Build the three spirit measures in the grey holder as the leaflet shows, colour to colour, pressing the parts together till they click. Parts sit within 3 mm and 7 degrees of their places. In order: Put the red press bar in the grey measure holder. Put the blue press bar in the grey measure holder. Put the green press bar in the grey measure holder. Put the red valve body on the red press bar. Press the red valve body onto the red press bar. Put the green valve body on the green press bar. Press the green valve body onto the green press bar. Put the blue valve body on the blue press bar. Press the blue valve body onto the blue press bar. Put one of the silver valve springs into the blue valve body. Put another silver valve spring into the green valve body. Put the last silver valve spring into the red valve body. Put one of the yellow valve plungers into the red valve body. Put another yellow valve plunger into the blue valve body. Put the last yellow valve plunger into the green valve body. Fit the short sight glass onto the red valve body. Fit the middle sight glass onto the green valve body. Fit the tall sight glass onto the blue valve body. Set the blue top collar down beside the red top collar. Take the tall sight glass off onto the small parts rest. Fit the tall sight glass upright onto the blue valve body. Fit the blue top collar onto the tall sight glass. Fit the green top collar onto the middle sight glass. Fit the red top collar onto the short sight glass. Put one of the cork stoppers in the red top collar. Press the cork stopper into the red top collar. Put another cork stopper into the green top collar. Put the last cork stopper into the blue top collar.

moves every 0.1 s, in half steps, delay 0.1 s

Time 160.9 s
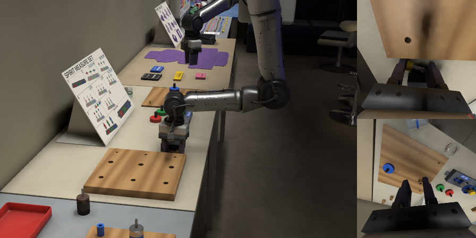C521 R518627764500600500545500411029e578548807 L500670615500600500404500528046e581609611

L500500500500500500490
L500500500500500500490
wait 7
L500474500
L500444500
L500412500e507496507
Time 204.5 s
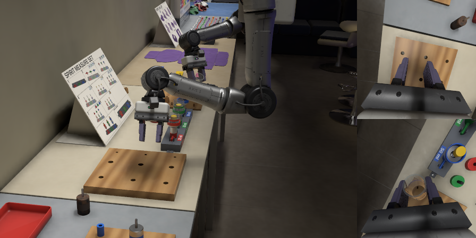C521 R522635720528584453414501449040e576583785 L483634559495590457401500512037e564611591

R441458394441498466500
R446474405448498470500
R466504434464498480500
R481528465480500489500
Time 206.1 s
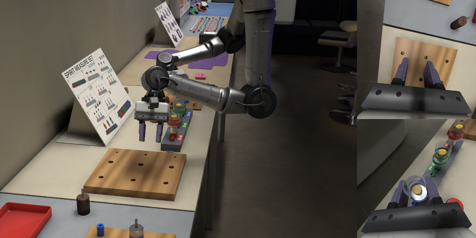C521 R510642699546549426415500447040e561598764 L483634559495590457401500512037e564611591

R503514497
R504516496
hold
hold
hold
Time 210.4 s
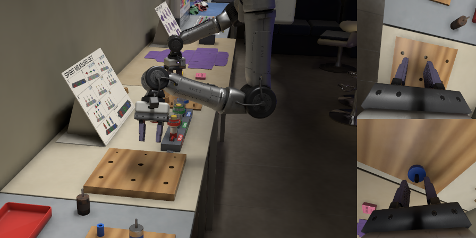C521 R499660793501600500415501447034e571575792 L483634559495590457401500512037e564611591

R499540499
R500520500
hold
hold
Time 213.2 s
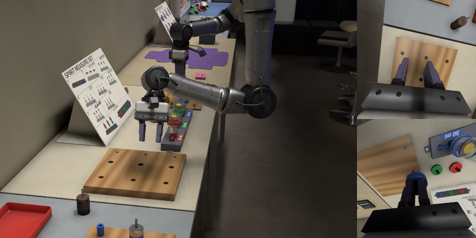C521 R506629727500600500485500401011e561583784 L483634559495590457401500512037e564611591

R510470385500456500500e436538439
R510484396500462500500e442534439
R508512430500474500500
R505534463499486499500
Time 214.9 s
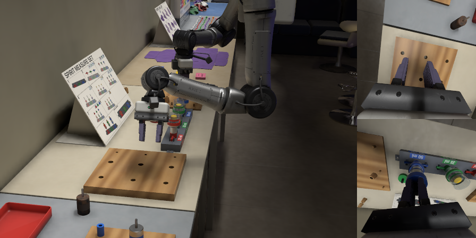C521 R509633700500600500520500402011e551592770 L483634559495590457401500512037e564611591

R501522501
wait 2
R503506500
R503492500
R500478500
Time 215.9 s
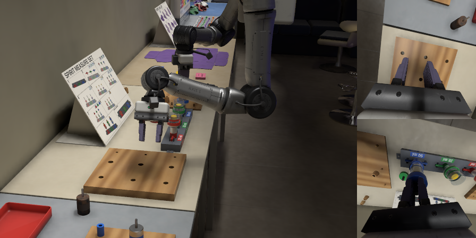C521 R509628701499600500520500402011e551591770 L483634559495590457401500512037e564611591

hold
R493472496
R480452489
R444480477
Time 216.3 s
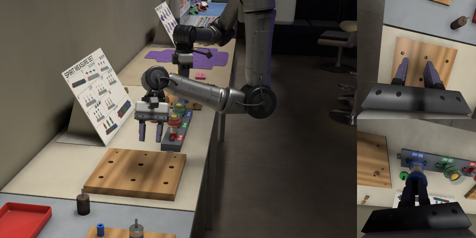C521 R508624700499600500520500402011e548591769 L483634559495590457401500512037e564611591

R413524464
R401552456
R403566457
R404572459
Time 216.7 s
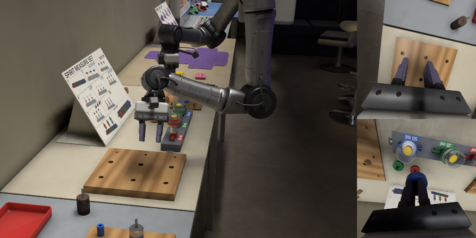C521 R490630692500600500520500402011e535593757 L483634559495590457401500512037e564611591

R406572460
R414576466
R428580471
R453578480e473498450
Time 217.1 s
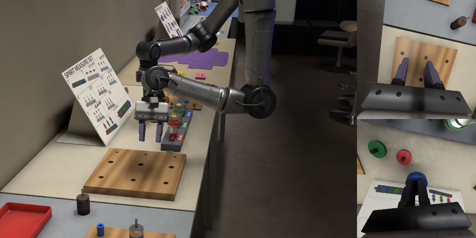C521 R470647684500600500520500402011e526594741 L483634559495590457401500512037e564611591

R473572488
R487562496
R496554499
R499532499
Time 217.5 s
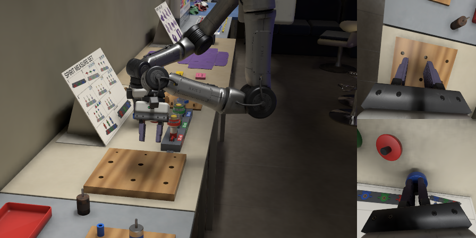C521 R465661682500600500520500402011e524594734 L483634559495590457401500512037e564611591

R500512500
hold
hold
R500510500
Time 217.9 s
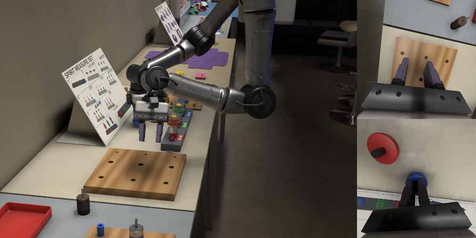C521 R465664682499600500520500402011e524594733 L483634559495590457401500512037e564611591

R500520500
R501516499
hold
hold
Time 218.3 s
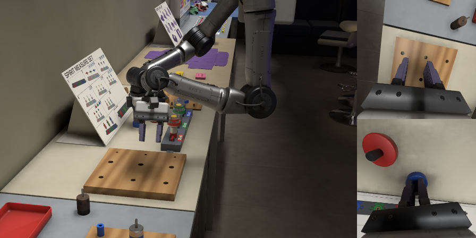C521 R465667682499600500520500402011e524595732 L483634559495590457401500512037e564611591

R499500501
R500500500500500500516
R500500500
hold
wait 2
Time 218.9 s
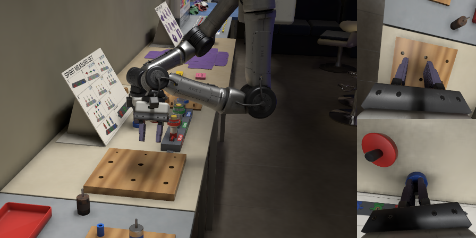C521 R465667682499600500520500402015e524595732 L483634559495590457401500512037e564611591

hold
hold
hold
L505478513497506500530
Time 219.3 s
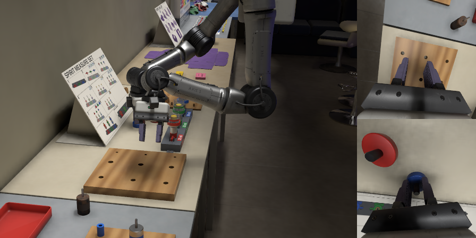C521 R465667682499600500520500402027e524595732 L483634559495590457401500512037e564611591

L509458531492514500500
L516464565483528503500
L524480594478540506500e567494511
L530492611475546509500e578490513
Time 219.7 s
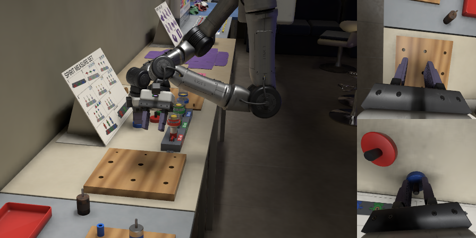C521 R464667682499600500520500402027e524595732 L486627572483584449405500531048e573610592

L529498615475550512500e578484505
L527500614475550515500e571482498
L526502615476550516500e562480493
L526502618479550519500e552482492
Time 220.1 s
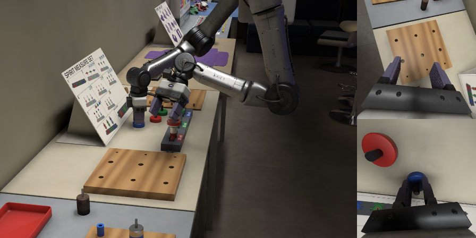C521 R465667682499600500520500402027e524595732 L492626597455571445423500563067e588607592

R500496500500500500532 L527502620481550520500e542484488
R500470500 L529500621482550522500
R499438501 L527500622485550524500
R503406506499496504500 L526500624487550526500
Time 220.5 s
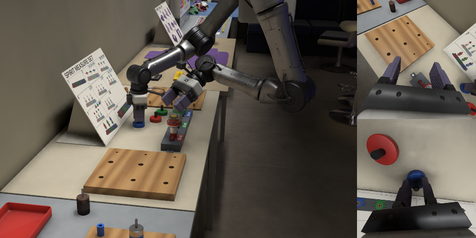C521 R465660682499600500520500402033e524594735 L498626623427554459451500587067e595604590

R514388511497488509500 L529500624488552527500
R540394527493472519500e527484594 L530500625492552529500
R565412542488456530500e550482622 L530500625495550528500
R583432551483446536500e576476635 L532502629498550528500
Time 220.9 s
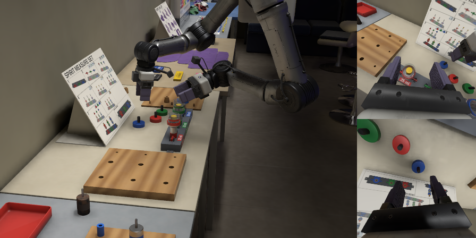C521 R472638687485599493539500408059e530591755 L505625650407535487486500599067e593604589

R591442553478440537500 L533502628499552527500
R593446550473438535500 L535500626501552528500
R596448550470438532500 L533502625504550528500
R598450551464438529500 L532510621508548527500
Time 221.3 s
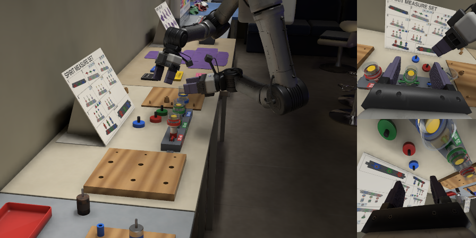C521 R492626698469588465575500434059e550580784 L512625677404515523523501597067e585607591

R595460548462440525500 L530524608509544522500
R577490538468452516500 L523542577506532517500
R557526527476466511500 L513556545505520510500
R530548515485480507500 L503564520502512504500
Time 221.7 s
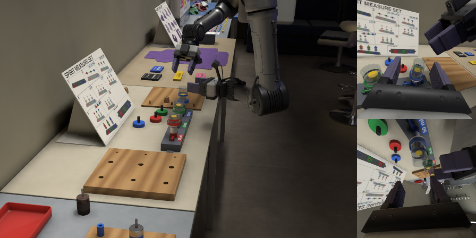C521 R509623707476573436594500465059e564563800 L517633695411500545545500589067e573611596

R513550507 L500568508
R503532503 L499562501
R501512501 L500550500
L500528500
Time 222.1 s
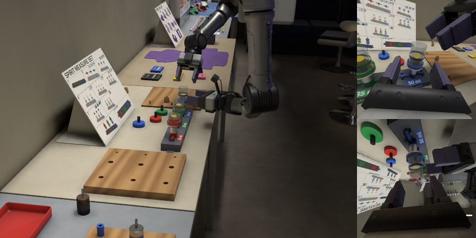C521 R511630708477571433595500468059e564564799 L518646696412500547547500588067e568611601

hold
R500500500499500499500 L500502500
hold
hold
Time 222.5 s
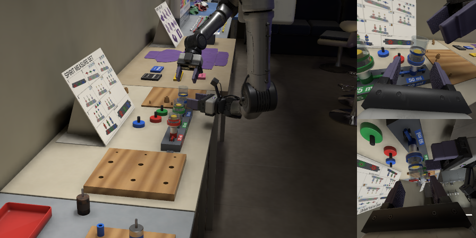C521 R511630708478570433595500468059e564563799 L518648696412500547547500588067e567611601

R497520486 L482504510
R491540472 L464508521
R488544466 L455508521
R491540472 L461508521
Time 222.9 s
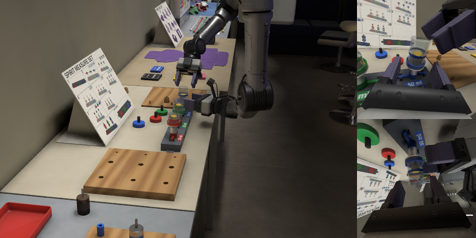C521 R509637703478570432595500469059e562570795 L511649699412500547547501588067e563612605

R494532478 L472508518
R494524483 L479506513
R497512492 L487504505
R500504497 L496500502
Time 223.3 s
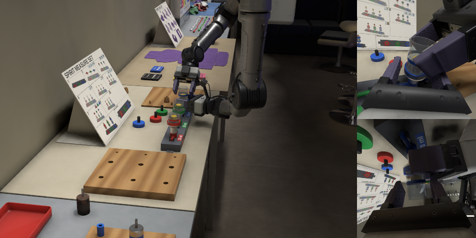C521 R508642699478570433595500468059e560575791 L506650702412500547547500588067e560612609

hold
R500500500500500500460 L501500501500500500460
R500500500500500500460 L500500500500500500460
R500500500500500500460 L500500500500500500460
hold
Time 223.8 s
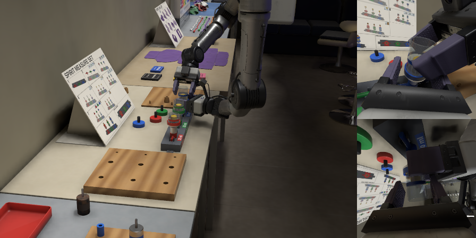C521 R508642699478571433595500468057e560575791 L506650702412500547547500588066e560612609

R500500500500500500460 L500500500500500500460
R500500500500500500460 L500500500500500500460
R500500500500500500460 L500500500500500500460
L500500500500500500490
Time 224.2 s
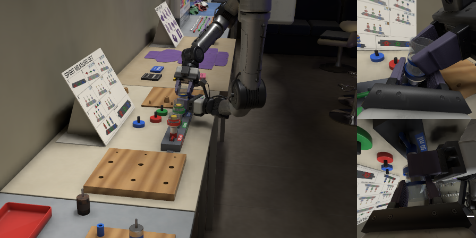C521 R508642699478571433595500468040e560575791 L506650702412500547547500588048e560612609

L500500500500500500490
L500500500500500500490
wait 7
R500496500
R500492500
R500488500
R500484500
R500482500
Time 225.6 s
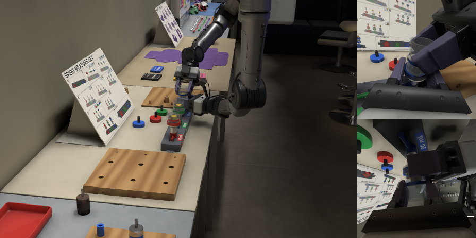C521 R508640699478570433595500468040e560574792 L506650701412500547547500588048e560612609

R500484503
R500476500
R500468500
R500466500
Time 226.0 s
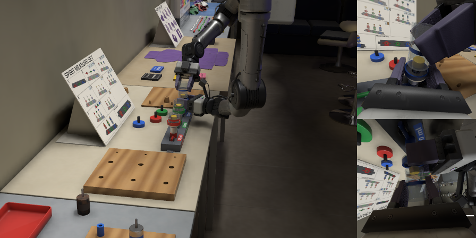C521 R508635699478571433595500468040e561572793 L506650702412500547547500588048e560612609

R499468501
R500480500
hold
hold
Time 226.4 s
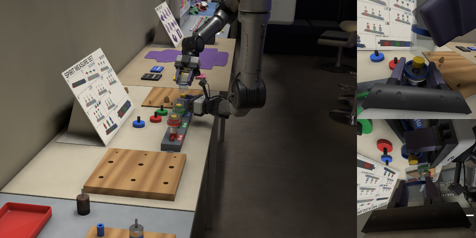C521 R508631699478571433595500468040e561571794 L506650702412500547547500588048e560612609

hold
L500500500500500500519
hold
hold
hold
